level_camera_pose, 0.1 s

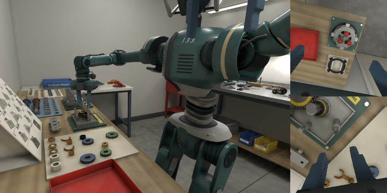R -306 243 850, 0 100 0, 100 0 -8, 38. L 126 -54 325, 0 100 0, 51 0 -86, 110. Base. Camera 379, 1 23 97, 100 -3 0
R423561463500600500600500492038 L532486331500600500551500414110 B500500500

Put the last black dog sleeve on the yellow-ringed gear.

R426568451500600500600500496038
